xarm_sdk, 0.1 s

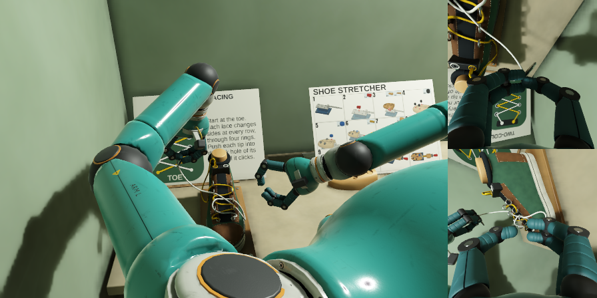R 493 -106 139, 69 52 -50, -40 -29 -87, 13, tips 0 -16 130, 12 15 130, -12 14 130. L 632 38 204, 38 13 -92, 13 97 19, 0, tips 0 8 129, 12 -4 131, -12 -2 131. Base. Camera -125 320 613, 79 -42 -44, -49 -87 -5
right.set_servo_cartesian([493.0, -105.7, 139.1, -119.8, 0.5, -53.5])
right.set_gripper_position(87)
right.move_thumb(0.0, -15.7, 129.5)
right.move_index(11.5, 14.6, 130.4)
right.move_middle(-11.5, 14.0, 130.4)
left.set_servo_cartesian([632.1, 38.3, 203.6, 168.4, 20.4, 168.2])
left.set_gripper_position(0)
left.move_thumb(0.0, 7.7, 129.5)
left.move_index(11.5, -3.9, 131.3)
left.move_middle(-11.5, -2.4, 130.7)
base.move(0.0, 0.0, 0.0)

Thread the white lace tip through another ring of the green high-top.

right.set_servo_cartesian([492.7, -105.4, 138.9, -119.9, 0.5, -53.5])
right.set_gripper_position(88)
right.move_thumb(0.0, -15.7, 129.7)
right.move_index(11.5, 13.8, 130.6)
right.move_middle(-11.5, 14.0, 130.3)
left.set_servo_cartesian([638.6, 21.8, 259.2, 169.4, 28.1, 176.6])
left.move_thumb(0.0, 5.7, 128.5)
left.move_index(11.5, -0.9, 129.3)
left.move_middle(-11.5, -0.4, 129.7)
base.move(0.1, -0.1, 0.0)
